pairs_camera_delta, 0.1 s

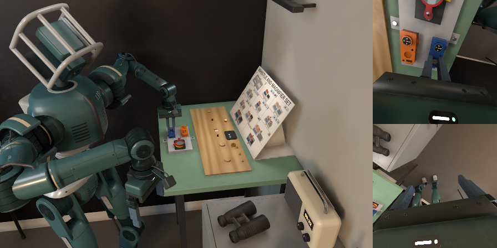R -100 222 862, 4 84 54, -43 50 -75, 110. L -76 20 1587, 4 84 53, -99 9 -8, 13. Base. Camera 904, -4 -84 -54

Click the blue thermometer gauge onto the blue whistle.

R: position x=+0 y=-1 z=+0 rotation rx=+0.0 ry=+0.0 rz=+0.0 | L: position x=+0 y=-2 z=-2 rotation rx=+0.0 ry=+0.0 rz=-0.1 grip=-13 | base forward=+0 left=+0 turn_left=+0.0
